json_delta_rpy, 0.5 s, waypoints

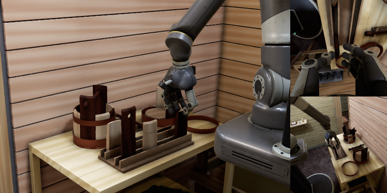R 442 -63 149, 10 -23 -97, 98 -12 13, 19, tips 0 -22 175, 30 22 177, 0 21 178, -30 21 177. Base. Camera -373 1008 630, 65 -69 -31, -73 -69 2

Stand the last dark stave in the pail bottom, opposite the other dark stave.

{"arm": {"position": {"x": -0.2, "y": 0.5, "z": -18.9}, "grip": 0.00, "thumb": {"thumb_x": 0.0, "thumb_y": 16.3, "thumb_z": -5.6}, "index": {"index_x": 0.0, "index_y": -9.8, "index_z": -2.2}, "middle": {"middle_x": 0.0, "middle_y": -10.9, "middle_z": -3.1}, "ring": {"ring_x": 0.0, "ring_y": -9.5, "ring_z": -2.3}}, "base": {"forward": 0.2, "left": 0.0, "turn_left": 0.0}}
